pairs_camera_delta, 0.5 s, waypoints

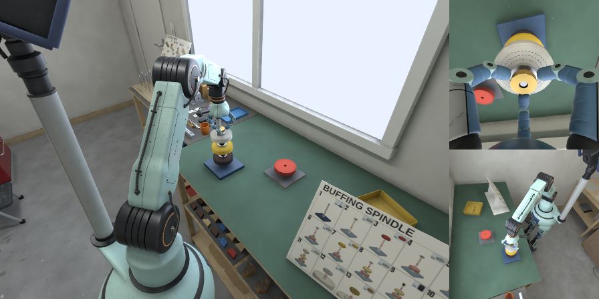R -17 -84 1113, 6 79 61, 9 -61 79, 42, tips 0 -29 133, 25 15 133, -25 14 132. Base. Camera 824, -6 -79 -61

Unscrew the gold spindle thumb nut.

position x=+0 y=-1 z=-1 rotation rx=+3.8 ry=+49.6 rz=+38.2 grip=-1 thumb thumb_x=+0 thumb_y=+0 thumb_z=+0 index index_x=+0 index_y=+0 index_z=+0 middle middle_x=+0 middle_y=+0 middle_z=+0 | base forward=+0 left=+0 turn_left=+0.0
